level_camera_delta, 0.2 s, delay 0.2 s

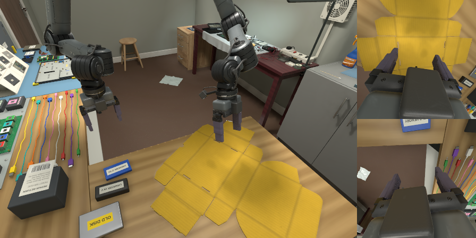R -269 447 525, 0 100 0, -85 0 -53, 94. L 174 454 477, 14 93 -33, -74 -13 -66, 94. Base. Camera 1437, 0 64 77, 100 0 0

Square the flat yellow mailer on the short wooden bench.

R500500500 L529517546511488510500 B500500500
